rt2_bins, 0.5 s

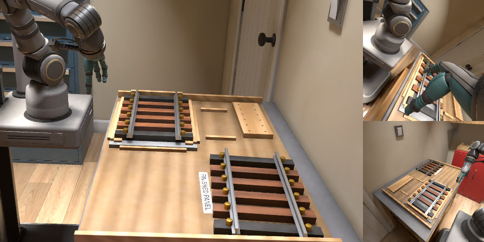R 248 -211 190, 0 0 -100, 17 99 0, 81, tips 12 -11 103, 17 89 104, 3 90 105. Base. Camera 421 -1274 578, 5 91 -41, 100 -3 6

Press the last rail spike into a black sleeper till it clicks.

1 128 128 128 128 128 128 0 128 128 128 128 128 128 128 128 128 128 128 128
